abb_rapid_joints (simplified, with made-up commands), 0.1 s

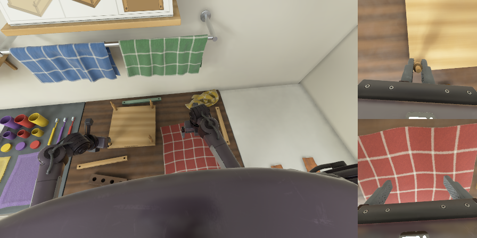R joints -4 1 -14 95 -1 -92 15, 421 -135 843, 0 0 -100, 0 -100 0, 110. L joints -14 24 11 99 -50 -49 37, 444 322 853, 41 -9 -91, -22 -98 0, 15. Torso joints 863. Base. Head -8 60. Camera 119 -8 1557, 49 -7 -87, -14 -99 0
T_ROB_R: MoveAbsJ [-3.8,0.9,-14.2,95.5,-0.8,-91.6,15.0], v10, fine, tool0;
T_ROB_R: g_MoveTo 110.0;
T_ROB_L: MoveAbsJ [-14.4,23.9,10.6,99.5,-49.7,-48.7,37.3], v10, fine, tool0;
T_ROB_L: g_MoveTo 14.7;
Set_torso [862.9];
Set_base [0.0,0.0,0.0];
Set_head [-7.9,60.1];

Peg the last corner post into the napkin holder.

T_ROB_R: MoveAbsJ [-3.7,0.9,-14.2,95.4,-0.8,-91.6,15.0], v10, fine, tool0;
T_ROB_L: MoveAbsJ [-14.6,24.0,10.1,99.0,-48.6,-48.3,36.6], v40, fine, tool0;
T_ROB_L: g_MoveTo 0.0;
